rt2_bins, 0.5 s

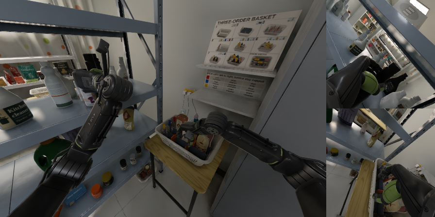R 501 -169 1013, 9 3 -100, 91 41 9, 49, tips 15 15 124, 24 79 125, 6 79 125, -10 40 66, -21 39 60. L 592 212 1344, 99 16 -2, 16 -99 -1, 31, tips 14 -23 124, 20 -69 125, 4 -70 125, -13 -70 122, -28 -68 109. Base. Head -7 30. Camera 115 -12 1433, 86 -10 -50, -12 -99 0

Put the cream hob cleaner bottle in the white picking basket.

0 128 128 128 128 128 128 125 128 128 128 128 128 128 128 128 128 128 128 128 128 128 128 103 190 134 130 130 200 212 128 128 128 128 128 128 128 128 128 128 128 128 128 128 128 128 128 128 128 128
